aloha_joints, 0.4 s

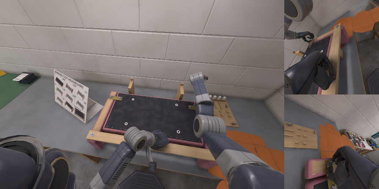R joints 2 61 -1 26 -31 -107 120, 582 -330 161, 0 0 -100, -58 -82 0, 8, tips 17 31 107, 18 63 108, 6 43 74, -10 40 66, -22 39 59. L joints 23 -11 -58 117 8 -76 -28, 293 -54 159, 1 -3 -100, -49 87 -4, 0, tips 18 -40 103, 20 -53 104, 6 -44 72, -10 -41 65, -21 -40 58. Torso joints 729. Base. Camera 110 11 769, 66 11 -75, 16 -99 0
[0.395, -0.198, -1.015, 2.042, 0.144, -1.327, -0.486, 0.00, 0.018, -0.040, 0.103, 0.020, -0.053, 0.104, 0.006, -0.044, 0.072, -0.010, -0.041, 0.065, -0.021, -0.040, 0.058, 0.036, 1.063, -0.017, 0.452, -0.539, -1.861, 2.090, 0.08, 0.017, 0.031, 0.107, 0.018, 0.063, 0.108, 0.006, 0.043, 0.074, -0.010, 0.040, 0.066, -0.022, 0.039, 0.059, 0.729, 0.000, 0.000, 0.000]

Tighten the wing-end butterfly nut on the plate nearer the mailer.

[0.396, -0.202, -1.010, 2.025, 0.140, -1.317, -0.493, 0.00, 0.018, -0.037, 0.106, 0.019, -0.058, 0.108, 0.006, -0.044, 0.072, -0.010, -0.041, 0.064, -0.021, -0.040, 0.057, 0.035, 1.033, -0.038, 0.502, -0.543, -1.852, 2.028, 0.08, 0.019, 0.029, 0.106, 0.017, 0.065, 0.108, 0.006, 0.043, 0.074, -0.010, 0.040, 0.066, -0.021, 0.039, 0.060, 0.729, 0.000, 0.000, 0.000]
